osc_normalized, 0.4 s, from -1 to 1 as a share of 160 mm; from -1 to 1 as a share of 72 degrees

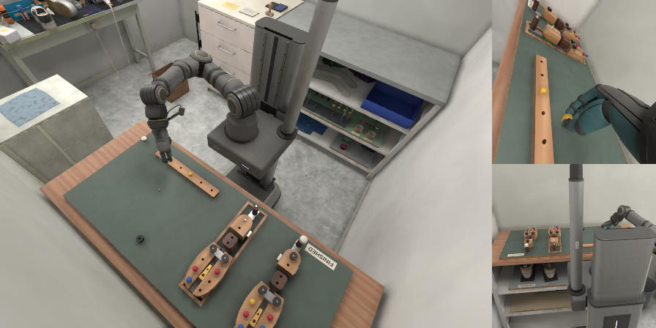R 373 -89 95, 0 -1 -100, 70 72 -1, 7, tips 13 28 105, 18 49 106, 3 46 106. Base. Camera 630 386 773, -49 -30 -82, -59 80 7

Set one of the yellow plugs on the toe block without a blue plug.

[0.353, 0.538, 0.061, 0.000, 0.000, 0.000, 1.00, 0.000, 0.000, 0.000, 0.000, 0.000, 0.000, 0.000, 0.000, 0.000, 0.000, 0.000, 0.000]
